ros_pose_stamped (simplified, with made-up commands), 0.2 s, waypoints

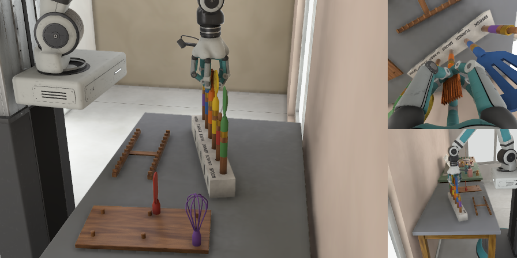R 457 133 220, 2 1 -100, 94 35 2, 8, tips 0 -9 139, 10 -9 141, 5 12 141, -6 12 142, -10 -8 141. Base. Camera 723 -1165 669, -22 89 -41, 97 24 0
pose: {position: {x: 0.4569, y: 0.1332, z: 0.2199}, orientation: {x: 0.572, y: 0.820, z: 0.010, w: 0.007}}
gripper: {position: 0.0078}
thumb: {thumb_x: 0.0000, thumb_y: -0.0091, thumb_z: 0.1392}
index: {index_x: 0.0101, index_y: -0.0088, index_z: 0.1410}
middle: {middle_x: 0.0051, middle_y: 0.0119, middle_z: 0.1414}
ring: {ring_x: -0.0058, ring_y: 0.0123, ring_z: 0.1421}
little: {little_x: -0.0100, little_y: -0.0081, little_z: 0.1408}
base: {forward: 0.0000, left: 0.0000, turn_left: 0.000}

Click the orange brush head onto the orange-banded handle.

pose: {position: {x: 0.4570, y: 0.1332, z: 0.2225}, orientation: {x: 0.572, y: 0.820, z: 0.008, w: 0.005}}
gripper: {position: 0.0000}
thumb: {thumb_x: 0.0000, thumb_y: -0.0008, thumb_z: 0.1338}
index: {index_x: -0.0073, index_y: 0.0021, index_z: 0.1273}
middle: {middle_x: -0.0057, middle_y: -0.0083, middle_z: 0.1260}
ring: {ring_x: 0.0054, ring_y: -0.0076, ring_z: 0.1257}
little: {little_x: 0.0077, little_y: 0.0038, little_z: 0.1270}
base: {forward: 0.0007, left: 0.0004, turn_left: 0.000}
